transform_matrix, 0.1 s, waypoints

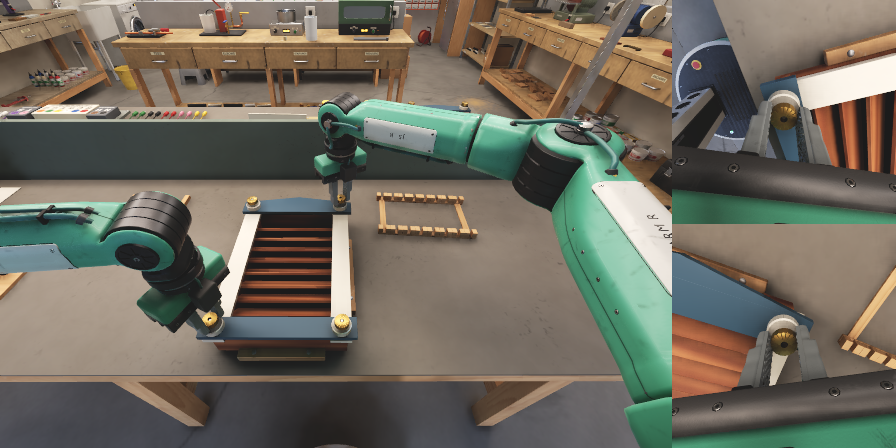R 685 -9 105, 1 0 -100, 49 -87 1, 24. L 362 214 104, -1 0 -100, 90 -43 -1, 25. Base. Head 0 44. Camera 138 1 542, 72 0 -70, 0 -100 0
right matrix: 0.870 0.494 0.009 0.685 0.494 -0.870 -0.005 -0.009 0.005 0.008 -1.000 0.105; gripper: 0.024
left matrix: 0.430 0.903 -0.008 0.362 0.903 -0.430 -0.005 0.214 -0.008 -0.005 -1.000 0.104; gripper: 0.025
base: 0.000 0.000 0.000
head: 0.002 0.766

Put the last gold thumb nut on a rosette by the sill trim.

right matrix: 0.979 0.203 0.012 0.685 0.204 -0.979 -0.008 -0.009 0.010 0.011 -1.000 0.101; gripper: 0.000
left matrix: 0.686 0.728 -0.009 0.362 0.728 -0.686 -0.004 0.214 -0.009 -0.004 -1.000 0.098; gripper: 0.000
head: 0.014 0.765
